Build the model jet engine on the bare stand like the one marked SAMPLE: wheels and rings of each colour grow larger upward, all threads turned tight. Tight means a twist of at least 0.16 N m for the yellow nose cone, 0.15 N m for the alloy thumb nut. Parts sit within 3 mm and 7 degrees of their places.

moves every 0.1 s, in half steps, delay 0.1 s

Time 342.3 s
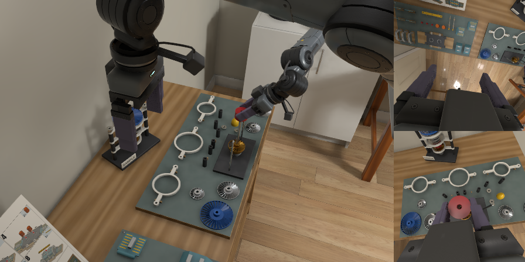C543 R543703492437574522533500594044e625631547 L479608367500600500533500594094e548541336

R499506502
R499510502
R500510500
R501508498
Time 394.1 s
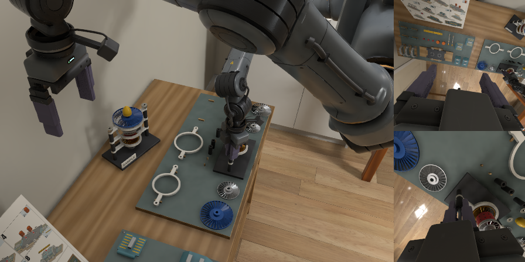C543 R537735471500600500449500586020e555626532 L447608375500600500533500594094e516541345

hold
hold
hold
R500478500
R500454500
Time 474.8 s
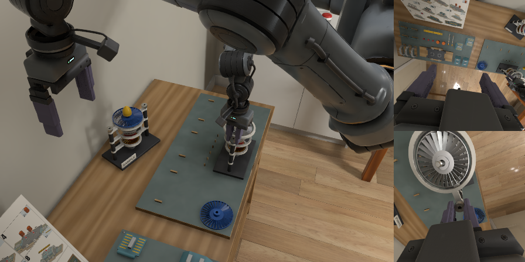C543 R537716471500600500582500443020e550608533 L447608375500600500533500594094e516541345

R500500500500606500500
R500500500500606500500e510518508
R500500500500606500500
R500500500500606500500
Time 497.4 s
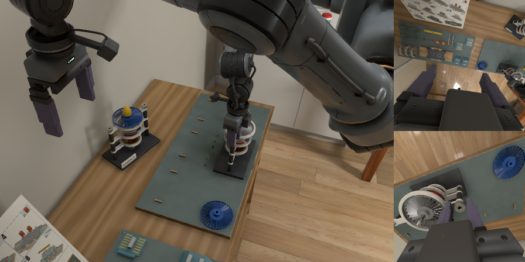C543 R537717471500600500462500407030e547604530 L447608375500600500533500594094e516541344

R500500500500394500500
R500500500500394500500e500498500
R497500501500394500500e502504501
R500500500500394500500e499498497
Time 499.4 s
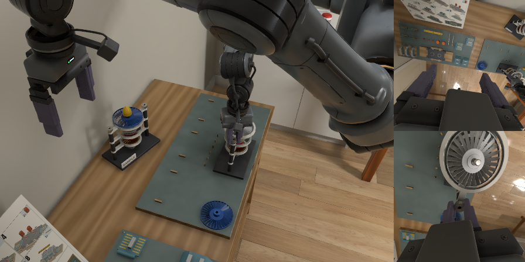C543 R537717471500600501600500502021e547604530 L447608375500600500533500594094e516541344

R500500500499606502500
R500500500499606502500e511520510
R500500500500606500500
R500500500500606500500
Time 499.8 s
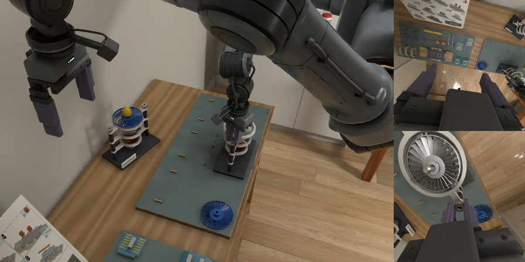C543 R537717471500600500569500428021e550610533 L447608375500600500533500594094e516541345

R500500500500604500500
R500500500500604500500
R500500500500606500500e511520506
R500500500500608500500
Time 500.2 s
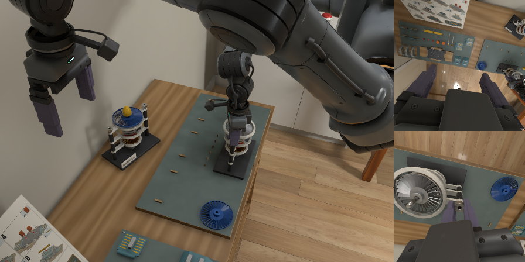C543 R537717471500600500495500400021e553615535 L447608375500600500533500594094e516541345

R500500500500606500500
R500500500500606500500e509518503
R500500500500606500500e501500503
R500500500500606500500e496494499
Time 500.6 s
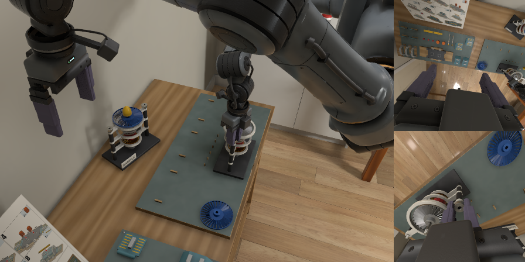C543 R537717471500600500423500436021e556620536 L447608375500600500533500594094e516541344

R500500500500606500500
R500500500500608500500e501500503
R500500500500608500500e497492501
R500500500500608500500
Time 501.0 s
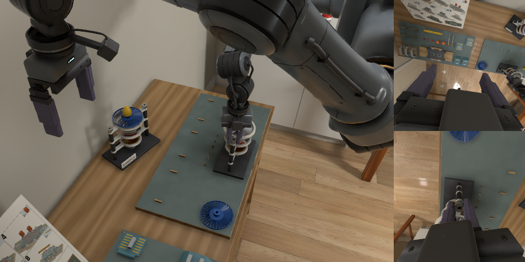C543 R537717471500600500401500512021e556619536 L447608375500600500533500594094e516541345

R500500500500608500500e502504501
R500500500500608500500e496492499
R500500500500608500500
R500500500500608500500
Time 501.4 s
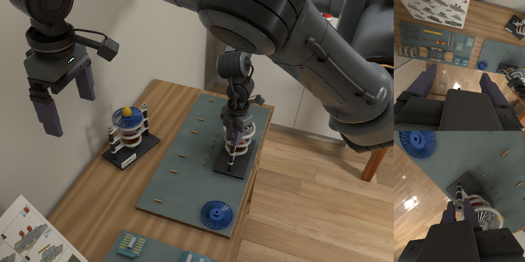C543 R537717471500600500440500580021e555619536 L447608375500600500533500594094e515541344

R500500500500602500500e508516503
R500500500500562500500
R500500500500522500500
hold
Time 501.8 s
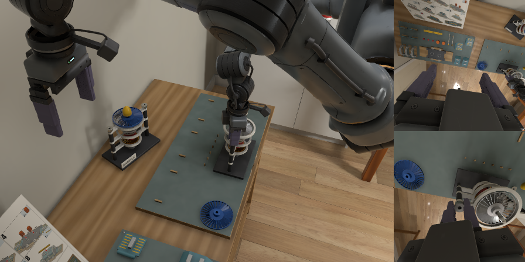C543 R537717471500600500494500600020e557622536 L447608375500600500533500594094e516541344

hold
R500500500500502500510
hold
hold
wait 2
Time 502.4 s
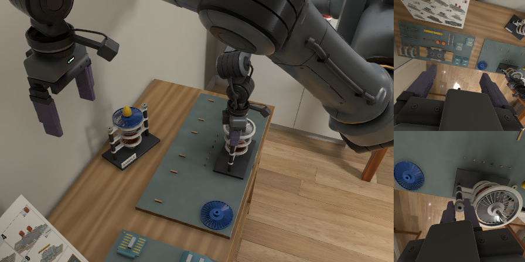C543 R537717471500600501495499600029e557622536 L447608375500600500533500594094e516541345

hold
hold
hold
R497482501e493478502
R494468506e488456504
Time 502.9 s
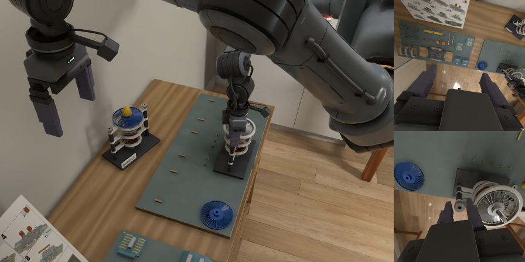C543 R537716471500600500496500600030e557622536 L447608375500600500533500594094e516541345

R479472525500506500500e499460515
R467484544498510499500e516478522
R455496565498514499500e527482532
R450506582500518500500
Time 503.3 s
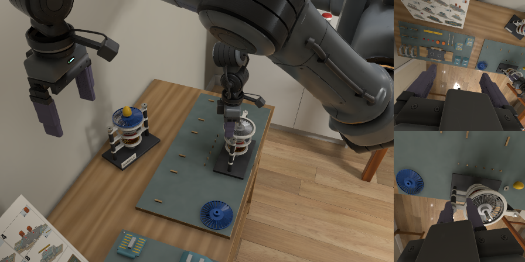C543 R531711478500600500501500600030e557615540 L447608375500600500533500594094e515541344

R457516591500520500500
R469526593500518500500
R488536595500518500500
R503544592500520500500
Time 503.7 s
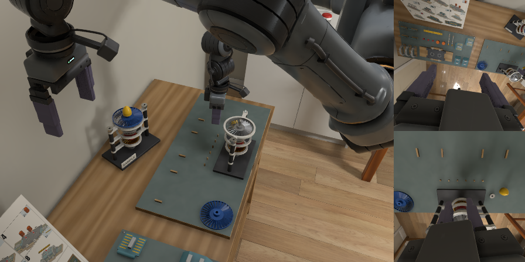C543 R523716499500600500516500599030e565613547 L447608375500600500533500594094e516541344

R524550586502518501500
R541554575501518503500
R557556563499520502500
R566556555500518500500
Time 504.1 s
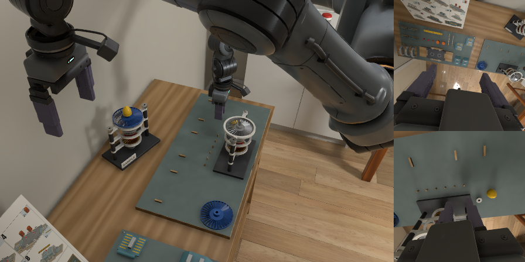C543 R530727517500600500530500595030e577617554 L447608375500600500533500594094e516541344

R570556542500518500500
R568552531499516502500
R555540518500512500500
R535528509500508500500
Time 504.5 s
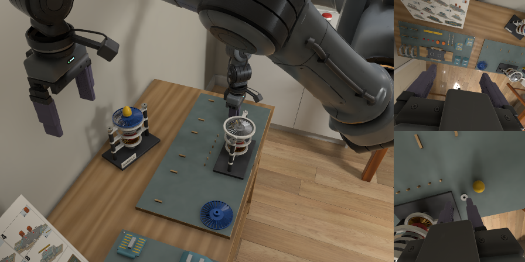C543 R545739525500600500542500591030e591621558 L447608375500600500533500594094e516541344

R513514504
R506504502500502500500
hold
hold
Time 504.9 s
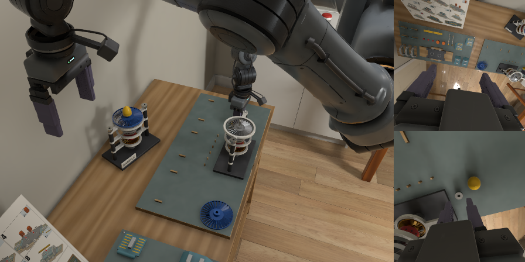C543 R548742526500600500545501589030e594623559 L447608375500600500533500594094e516541344

R498522499
R499546497e481520487
R501554496
R500548500
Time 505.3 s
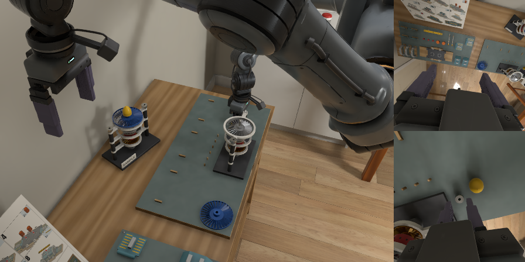C543 R548748526500600499545501589030e592625557 L447608375500600500533500594094e516541345

R500538500
R500528500
R500514500
hold
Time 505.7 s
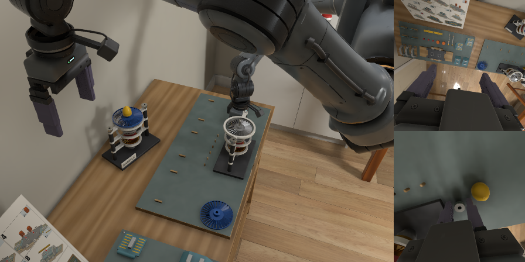C543 R548756526500600500545500589030e590630555 L447608375500600500533500594094e516541345

hold
R498500499500500500470
hold
hold
hold
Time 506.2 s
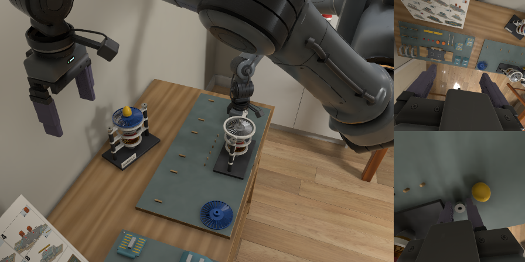C543 R548756526500600499545501589026e589631554 L447608375500600500533500594094e516541345

hold
hold
R500496500
R499482502
R497466501500498500500
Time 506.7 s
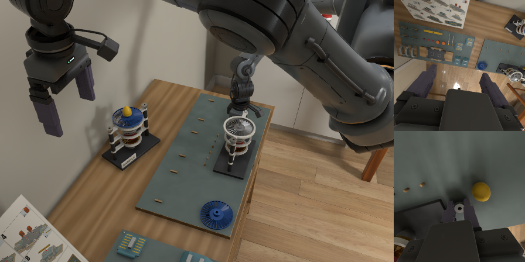C543 R548756526500600499545501589021e590630554 L447608375500600500533500594094e516541344

R491456501500494500500
R484450499500490500500
R476434496500484500500e492462510
R471418492500480500500e490454511
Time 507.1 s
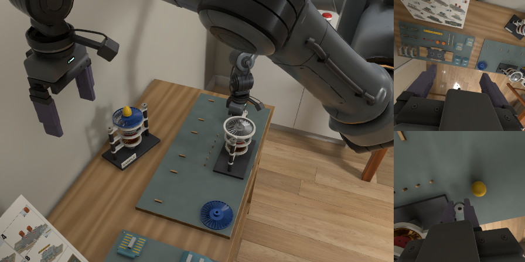C543 R546747526500600499541501591021e591626557 L447608375500600500533500594094e516541344

R475408487500478500500e494456511
R487406481501476498500e501460511
R501408473501478498500e503462509
R516414465501478498500e507462511
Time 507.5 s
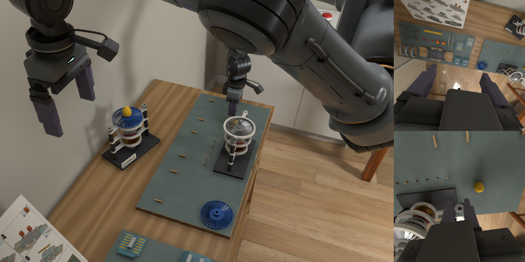C543 R541727523499600500525500597021e591615560 L447608375500600500533500594094e515541344

R537430459500478500500e514470509
R548452457498480499500
R540486467499484497500
R525510481501490498500
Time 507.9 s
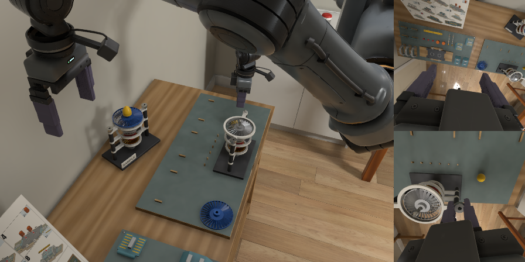C543 R548711514499600500508500600021e594609562 L447608375500600500533500594094e516541345

R511512491
R503506497
hold
R500500500
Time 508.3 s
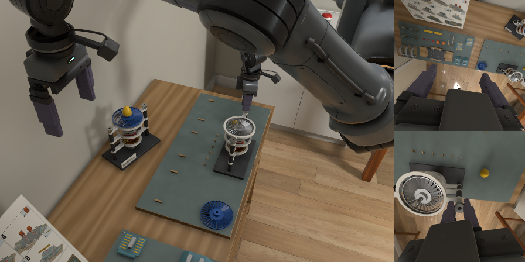C543 R551713512500600500504500600021e594610562 L447608375500600500533500594094e516541345

hold
R501504498
R501508498
R503510499
R502510501
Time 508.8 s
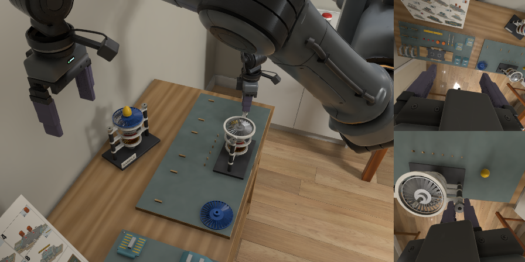C543 R551713512500600500504500600021e594611562 L447608375500600500533500594094e516541345

R500510500
R500508500
R500506500498500499500
hold
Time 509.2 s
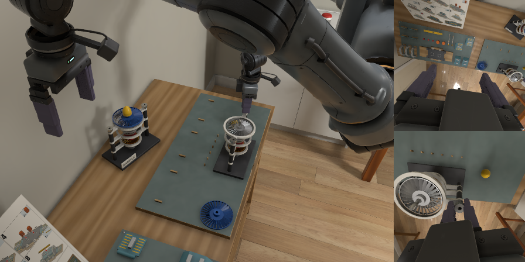C543 R551715512500600500504500600021e593612561 L447608375500600500533500594094e516541345

hold
hold
R502498501500500500510
hold
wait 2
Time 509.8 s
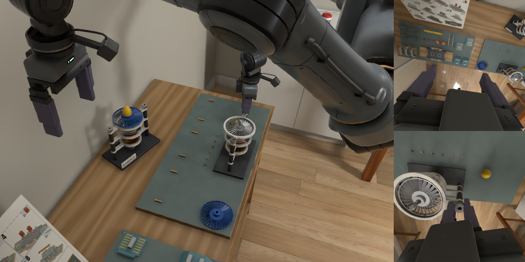C543 R551716512500600499504501600021e594612561 L447608375500600500533500594094e516541345

hold
hold
R498500499500476500500
R498500499500432500500
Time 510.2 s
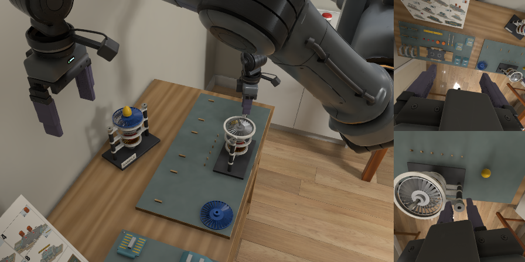C543 R552716512500600499504501600031e594612562 L447608375500600500533500594094e516541345

R500500500500402500500e492490499
R500500500500396500500
R500500500500396500500
R502500501500394500500e492492497
